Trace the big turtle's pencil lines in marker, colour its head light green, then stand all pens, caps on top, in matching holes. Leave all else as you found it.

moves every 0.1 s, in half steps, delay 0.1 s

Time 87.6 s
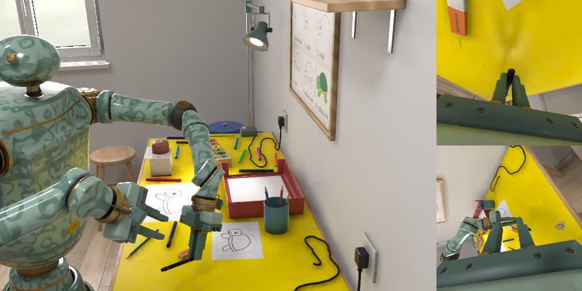C520 R465621469558564550480571432027e366603418 L476674518480593470573494432012e467599600

L492552535523520491500
L496538519512512497500
L499526506504504498500
L498518500
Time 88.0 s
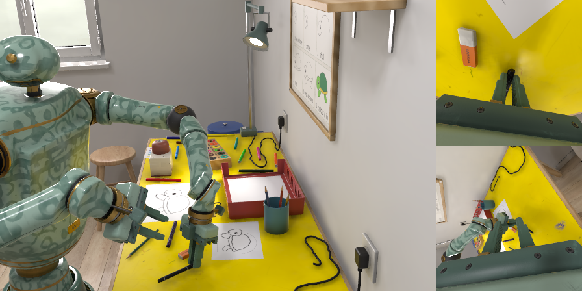C520 R465621469558564550480571432027e366603418 L475684525483598487563501422012e466601596

L498514500
hold
hold
hold
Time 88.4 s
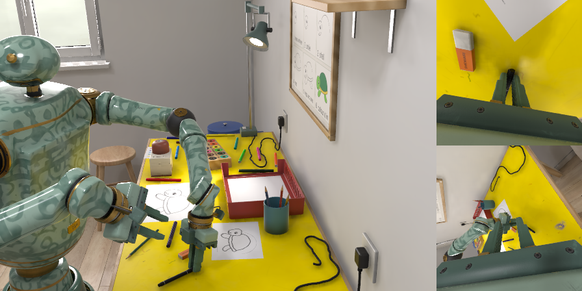C520 R465621469558564550480571432027e366603418 L475687525484598487563500422012e466603595

hold
hold
L500498500
hold
L500498500
hold
hold
L500498500500500500515
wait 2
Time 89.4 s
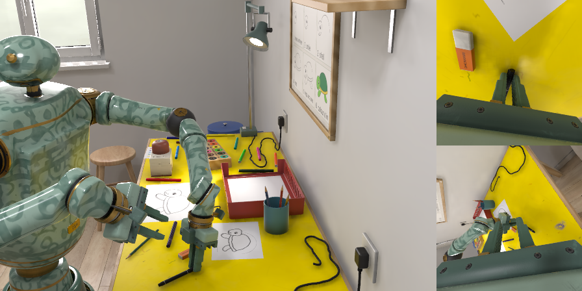C520 R465621469558564550480571432027e366603418 L475687525484598487563500422017e466603595

hold
R498496502500500498500 L498496502
R491480507495498490500 L503474506
R481462512490494481500 L508450517500498500500
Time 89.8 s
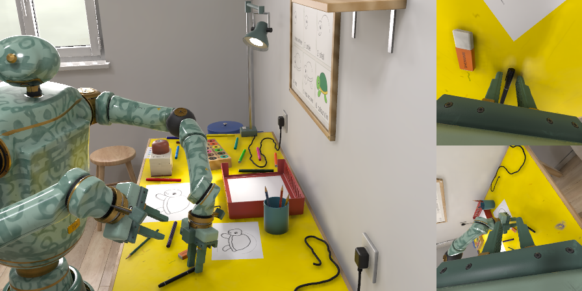C520 R465621469559564550480571432027e366603418 L475687525483598487563500422027e466603595

R472446519485492473500 L513434545502494500500
R468440522483494470500 L520432572502490500500
R474446519483494474500 L522446594502488500500
R481462514488494481500 L524462610502486500500
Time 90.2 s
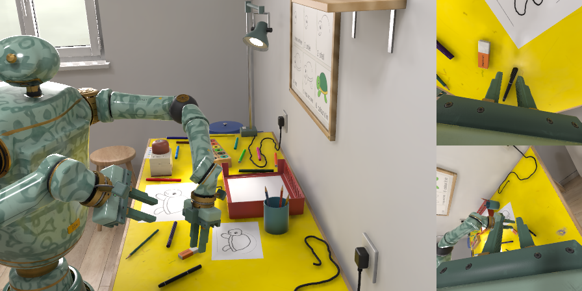C520 R460611472568557546496565424027e360599417 L478674534485598487566500425027e468593606

R491480507495498490500 L524472616502484500500
L524474616502484500500
L526476616502484502500
L527478618502484502500e469480590
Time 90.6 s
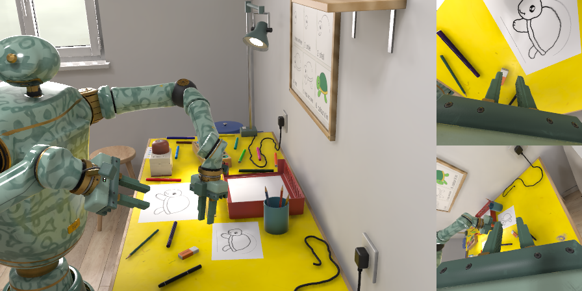C520 R457605474572554544503561421027e357598417 L483666558487598486575500433027e466587629

L525480618502486500500
L525482618502484500500
L525484618502484500500
L525486618504484500500
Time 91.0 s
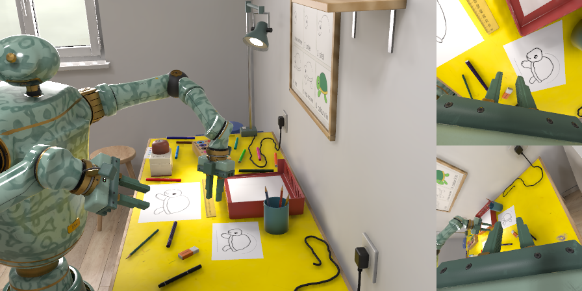C520 R457605474572554544503561421027e357598417 L489662583489598485582500443027e458584649

L525488620504484500500
L527490620502484500500
L527492618502484500500
L526494616502484500500
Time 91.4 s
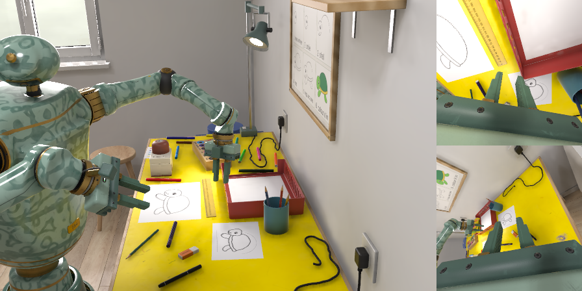C520 R457605474572554544503561421027e357598417 L495659609491598484588501453027e447585664

L527494618502484500500
L525496618502484500500
L525500618502484500500
L526502614502484498500
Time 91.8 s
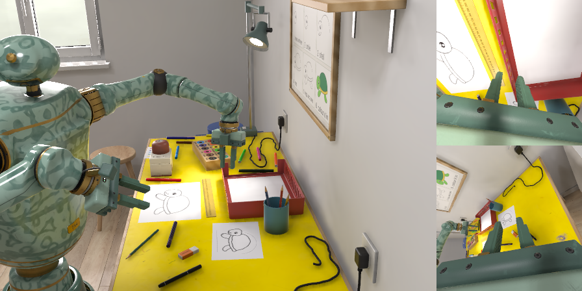C520 R457605474572554544503561421027e357598417 L500658635493598484593501464027e439588671

L524504610502484498500e496498504
L521504600500486500500e506496495
L518506575500490500500e507508493
L512508551502494500500e509508493
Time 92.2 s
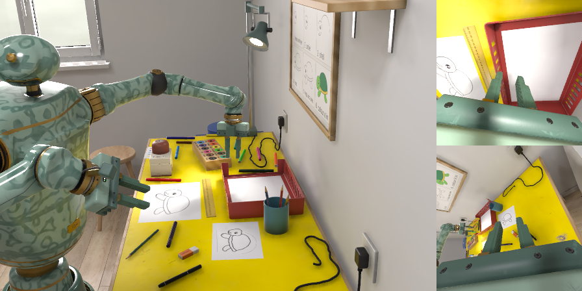C520 R457605474572554544503561421027e357597417 L505658659495598483597500476027e438588672

L507506525
L503500508502498498500
hold
hold
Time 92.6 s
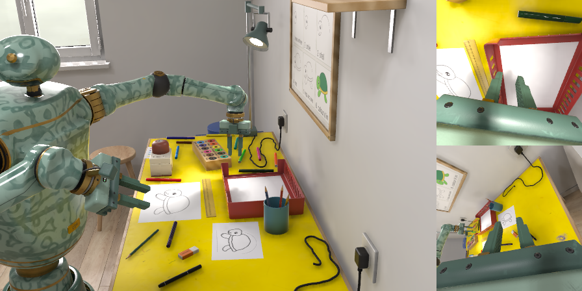C520 R457605474572554544503561421027e357598417 L507660666496598483598500479027e439589671

hold
hold
B500502500
B499507500
R500498502 B498514500
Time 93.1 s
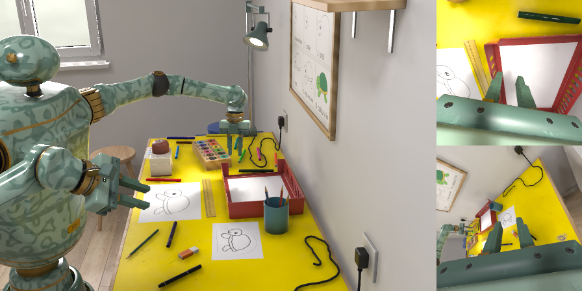C520 R457606474572554544503561421027e357598417 L507660666496599484598500479027e439589672

B497522500
B496529501
B495535501
B495540501
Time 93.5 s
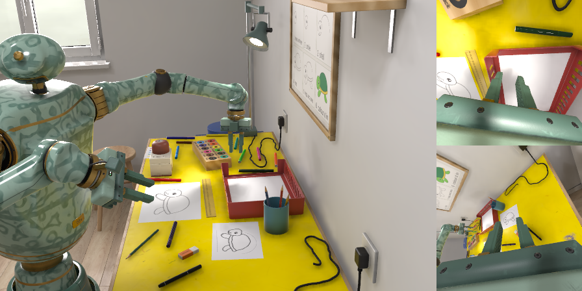C520 R459605483572554544503561421027e359598426 L508660675496599484598500479027e440589681

B494545500
B494549501
B493552501
B493552501
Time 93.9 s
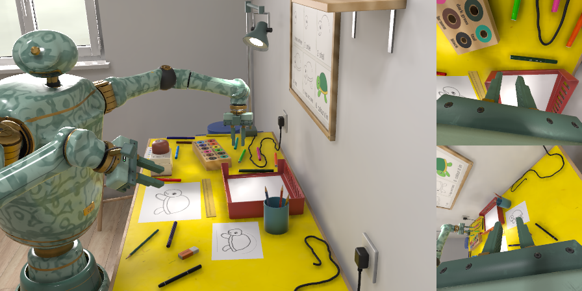C520 R463605503572554545503561421027e362598446 L511660695497599484598500479027e443589701

B493553501
B493552501
B493550501
B494547501
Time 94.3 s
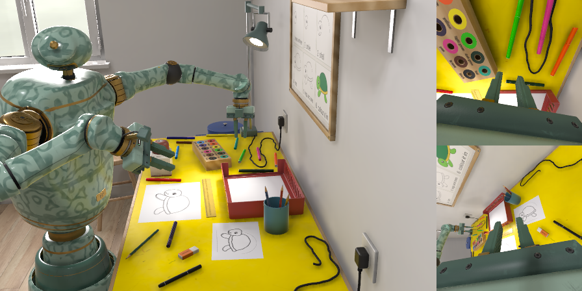C520 R467605526571554545504561421027e366598469 L515660719497599483598500480027e446589724

B495544501
B495538501
B496532501
B497526500
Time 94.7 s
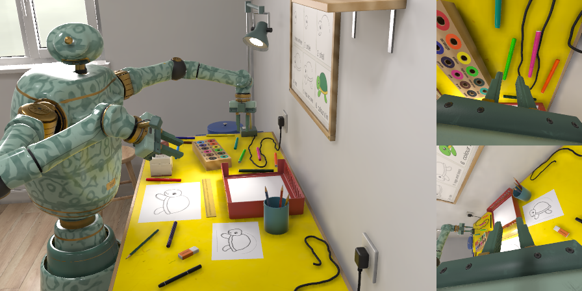C520 R470605546571554545504561421027e370598488 L518660739496599483598500480027e449589744

B497519500
B498511500
hold
hold
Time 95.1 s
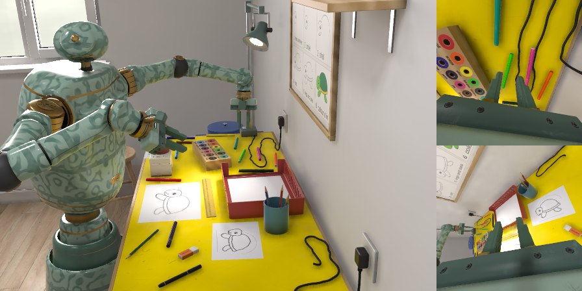C520 R471605555571554545504561421027e371598497 L519660748497599483598500480027e451589752

hold
hold
hold
hold
